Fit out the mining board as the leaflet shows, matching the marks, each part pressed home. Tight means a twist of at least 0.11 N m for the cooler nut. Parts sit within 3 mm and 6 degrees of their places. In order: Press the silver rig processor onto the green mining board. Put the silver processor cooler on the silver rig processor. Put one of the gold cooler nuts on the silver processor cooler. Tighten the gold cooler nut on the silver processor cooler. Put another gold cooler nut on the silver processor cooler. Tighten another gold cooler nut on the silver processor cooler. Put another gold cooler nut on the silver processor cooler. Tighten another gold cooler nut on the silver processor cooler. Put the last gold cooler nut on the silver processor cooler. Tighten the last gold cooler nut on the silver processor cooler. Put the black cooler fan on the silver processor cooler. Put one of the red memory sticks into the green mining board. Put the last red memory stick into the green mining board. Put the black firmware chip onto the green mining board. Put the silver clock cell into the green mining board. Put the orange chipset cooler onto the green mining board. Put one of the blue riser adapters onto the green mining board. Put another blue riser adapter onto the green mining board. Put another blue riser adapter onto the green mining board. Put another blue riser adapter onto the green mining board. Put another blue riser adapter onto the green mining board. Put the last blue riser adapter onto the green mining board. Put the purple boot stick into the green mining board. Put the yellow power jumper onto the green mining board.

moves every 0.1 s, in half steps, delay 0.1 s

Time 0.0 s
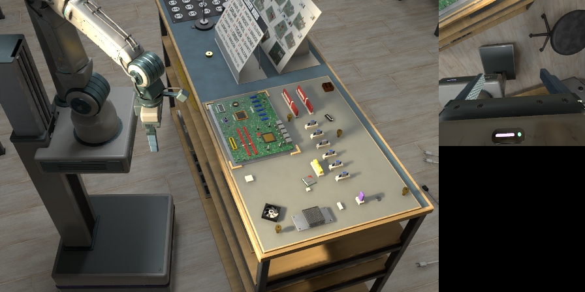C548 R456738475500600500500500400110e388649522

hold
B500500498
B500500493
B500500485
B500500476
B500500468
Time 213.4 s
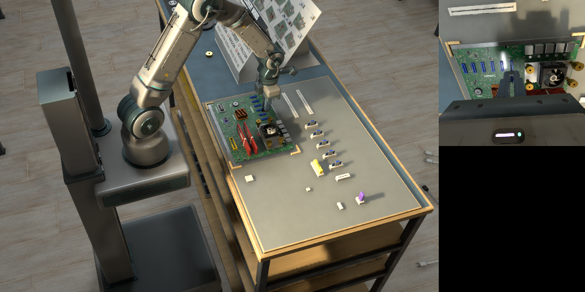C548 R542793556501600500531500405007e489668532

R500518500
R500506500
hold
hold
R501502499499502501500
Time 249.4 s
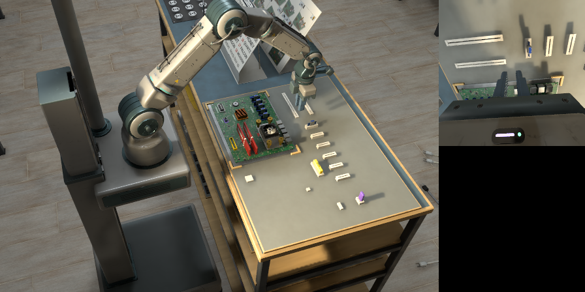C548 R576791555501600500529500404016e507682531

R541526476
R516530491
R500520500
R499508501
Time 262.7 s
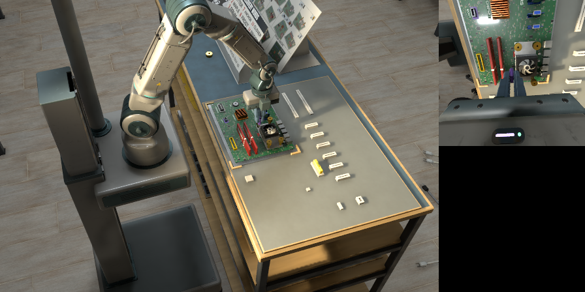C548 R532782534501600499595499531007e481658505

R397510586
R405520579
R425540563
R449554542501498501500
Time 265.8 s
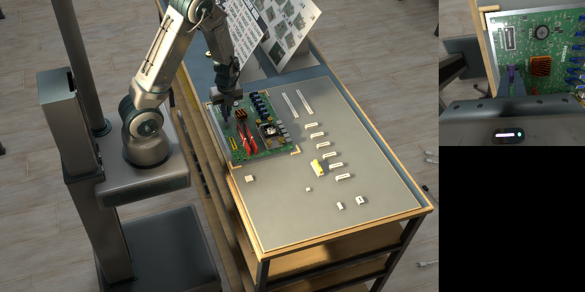C548 R506799555501600500596499529007e483661523

hold
hold
R500500500500500500517
hold
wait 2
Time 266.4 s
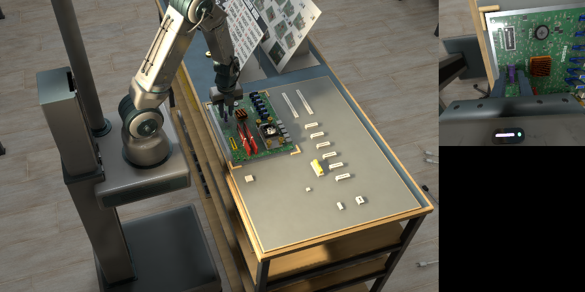C548 R506799555501600500596499529024e483661523

R500492500
R500472500
R510454493
R534446475
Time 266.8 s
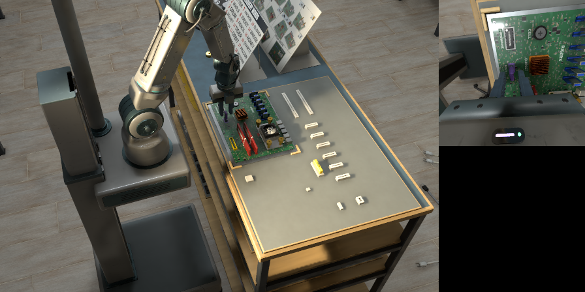C548 R506795555501600500596499529024e481660522

R563456453
R588476436
R602494425
R608500423
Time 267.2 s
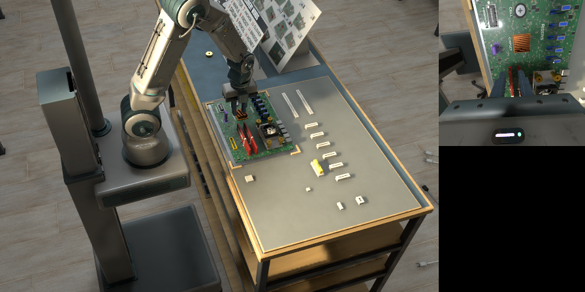C548 R520788545501600500596500529024e479657512

R607500421
R607500421
R607500421
R607500421
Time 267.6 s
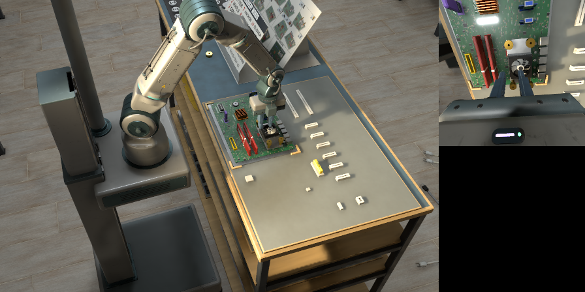C548 R543788529500600499596500529024e489662504

R607500421
R607500421
R607502424
R602508425501500499500
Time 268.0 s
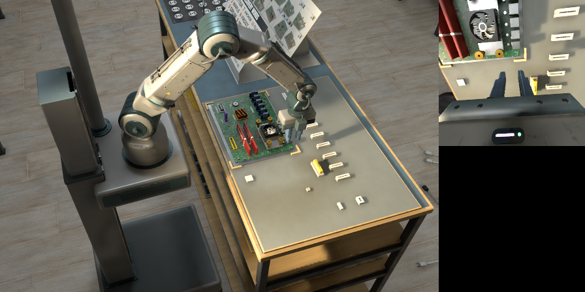C548 R565787512500600499596500529024e500669495

R591518433
R572532448
R548540467
R525540485
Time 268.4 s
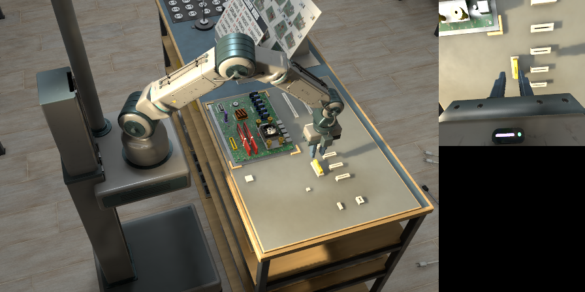C548 R583793499500600500596500529024e513682487

R509530495
R500516500
hold
hold
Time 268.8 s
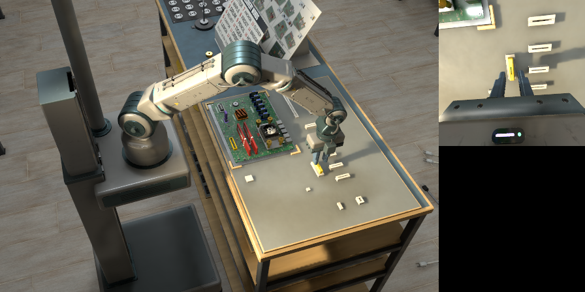C548 R584797498501600500596499529024e515685487

hold
R499514501
R499526501
R499534501
R499530501
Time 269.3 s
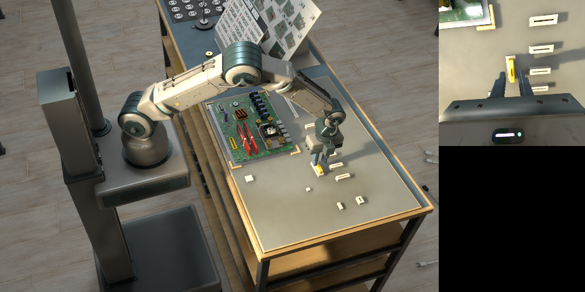C548 R584801499501600500596499529024e516687487

R497524500
R500514500
R500506500
R500502500
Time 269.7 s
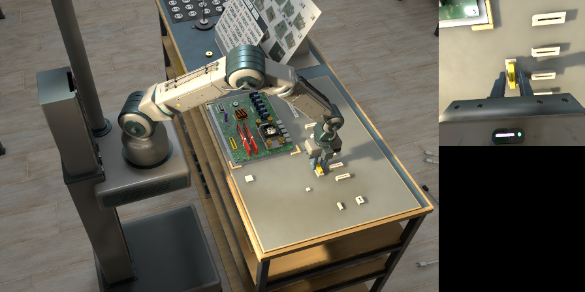C548 R583805499501600500596499529024e517689487

hold
hold
R500500500500498500476
hold
hold
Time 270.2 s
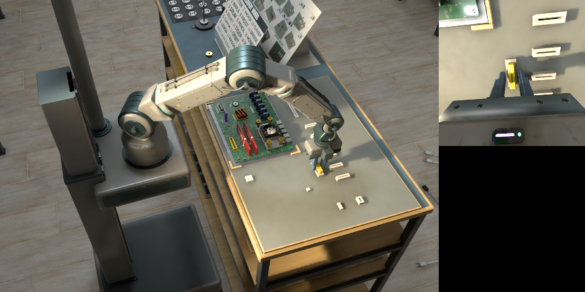C548 R583805499501600500596499529018e518689487

hold
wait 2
R500480500
R496456501
R480430508
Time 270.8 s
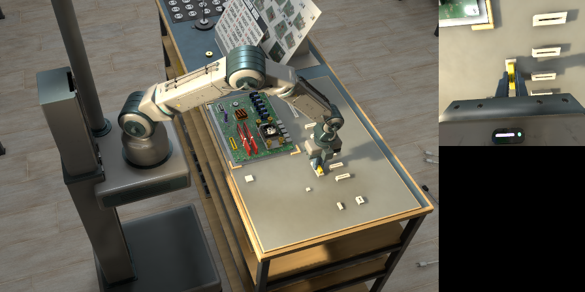C548 R584804499501600500595499530011e517688487

R458420517
R427426527
R399444535
R382466543
